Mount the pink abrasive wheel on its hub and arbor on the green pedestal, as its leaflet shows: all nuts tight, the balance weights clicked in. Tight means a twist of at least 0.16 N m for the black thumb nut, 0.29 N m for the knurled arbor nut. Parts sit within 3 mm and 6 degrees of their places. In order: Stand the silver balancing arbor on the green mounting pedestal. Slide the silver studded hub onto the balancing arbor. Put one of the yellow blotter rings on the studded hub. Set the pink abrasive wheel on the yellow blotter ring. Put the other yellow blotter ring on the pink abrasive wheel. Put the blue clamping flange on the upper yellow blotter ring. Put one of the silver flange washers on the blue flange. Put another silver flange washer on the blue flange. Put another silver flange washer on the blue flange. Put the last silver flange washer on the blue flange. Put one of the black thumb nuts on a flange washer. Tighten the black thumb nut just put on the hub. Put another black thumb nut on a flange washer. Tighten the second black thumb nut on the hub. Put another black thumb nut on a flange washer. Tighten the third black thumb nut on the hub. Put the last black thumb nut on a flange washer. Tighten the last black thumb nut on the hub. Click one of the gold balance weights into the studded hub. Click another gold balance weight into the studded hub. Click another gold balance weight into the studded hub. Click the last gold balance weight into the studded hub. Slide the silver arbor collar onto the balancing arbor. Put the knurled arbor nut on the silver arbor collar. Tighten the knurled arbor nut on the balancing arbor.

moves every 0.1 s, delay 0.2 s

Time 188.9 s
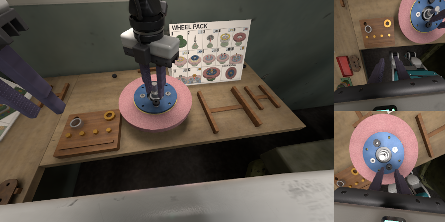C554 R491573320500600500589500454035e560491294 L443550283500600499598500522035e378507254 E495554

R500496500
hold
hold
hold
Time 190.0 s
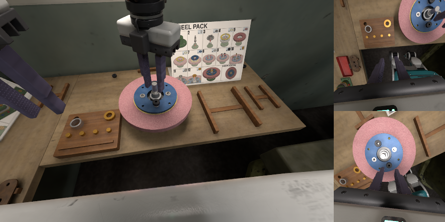C554 R491569320500600500589500454035e560489293 L443550283500600499598500522035e378507254 E495554

B501500496
B505500485
B511500470
L501500502 B517499455
R501501502 B521499444
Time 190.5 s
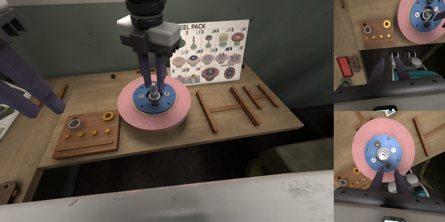C554 R491569320500600500589500454035e560489293 L443550283500600499598500522035e378507255 E495554

B524499437
R501500500 L501500500 B525499433
B524498433
B522498438
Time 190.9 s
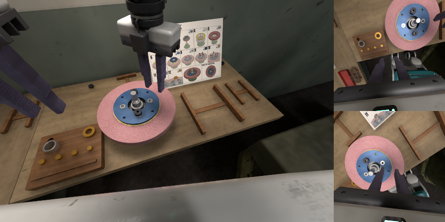C554 R491569320500600500589500454035e560489293 L443550283500600499598500522035e378507255 E495554

B520499446
B516500457
B510500471
L499500499 B504500487
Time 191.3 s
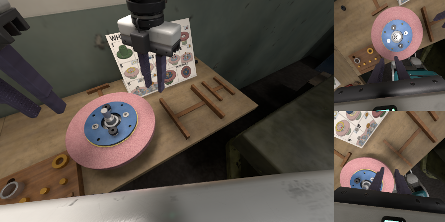C554 R491569320500600499589500454035e560489293 L443549283500600499598500522035e378507255 E495554

R499499498 L499500498
hold
hold
hold
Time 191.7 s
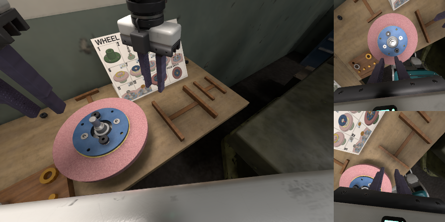C554 R491569320500600499589500454035e560489293 L443550283500600499598500522035e378507255 E495554

hold
hold
R510500495 L490507505501497500505
R522500490 L479514511501494501500
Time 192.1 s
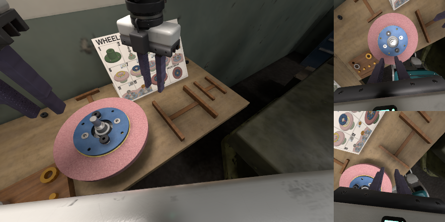C554 R491569320500600500589500454035e560489293 L443550283500600499598500522035e378507254 E495554

R531500485 L469519515501491502500
R538501481 L463523519502489502500
R541501480 L460526521503489502500
R543501479 L459526521503488502500
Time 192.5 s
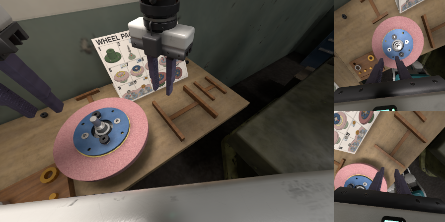C554 R500569316500600500589500454035e569487291 L434555287499600500595501530040e374512251 E495554

R544501479 L459526521503488502500
R544501479 L459527522503488503500e492513484
R543501479 L458526522503488503500
R543501480e540507475 L458525522503488503500
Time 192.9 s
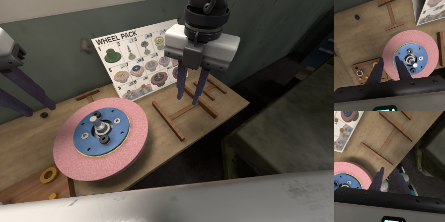C554 R519569307499600500589501454035e589486284 L416567297497600503588501547040e369522243 E495554

R542501480 L458527522503488503500
R540500481 L458526522503488502500
R532500485 L459526521503488502500
R522501489 L459526522504488503500
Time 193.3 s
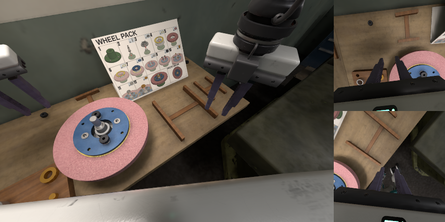C554 R537570297499600500589501454035e608490273 L398579306492600506578503562040e367527239 E495554

R512501495 L458527522504488503500
R504500499500500499500e503504501 L458527522503488502500
L459526522503488502500
L461526521503489503500
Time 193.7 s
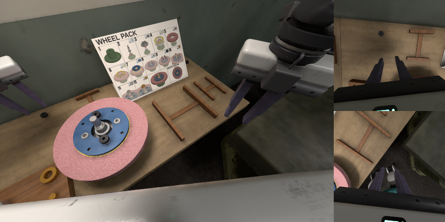C554 R547570292499600500589501454035e618496266 L379591315488599508565502576040e366530238 E495554

L464527520503490503500
L467527518503490502500e505502515
L476525514503493502500
L486520509502496502500
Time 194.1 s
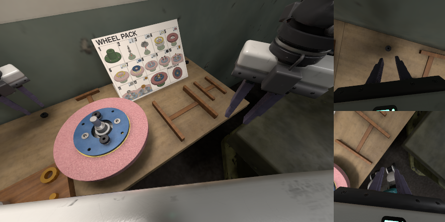C554 R548570292500600500589500454035e618496266 L361603324484598508551502586040e368533244 E495554

L494512504501498501500
L498503502
hold
hold
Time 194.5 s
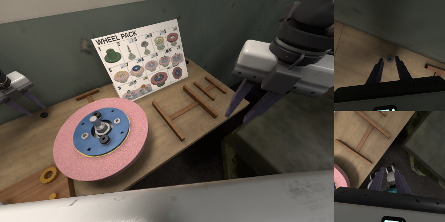C554 R548570292500600500589500454035e618496266 L354612327481598508544501590040e369534248 E495554

hold
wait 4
L501509500
L502519500
L501522500500500499500
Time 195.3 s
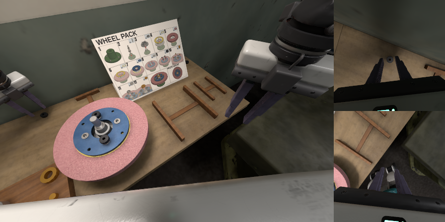C554 R548570292500600500589500454035e618496266 L354612328481598509544500590040e369534248 E495554

L500518500
L500510500
hold
hold
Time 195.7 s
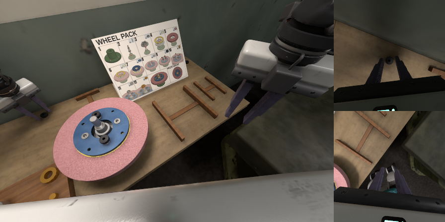C554 R548570292500600500589500454035e618496266 L354620328482598509544500590040e369536249 E495554

L500500500501500500460
hold
hold
hold
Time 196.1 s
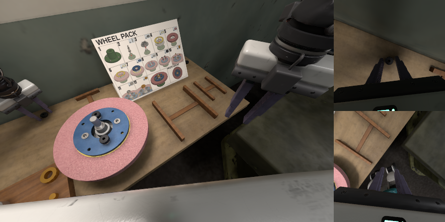C554 R548570292500600500589500454035e618496266 L354621328482598509544499590040e369537249 E495554

hold
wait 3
L503488499500497500500
L506476496500491500500
L514473491499479500500
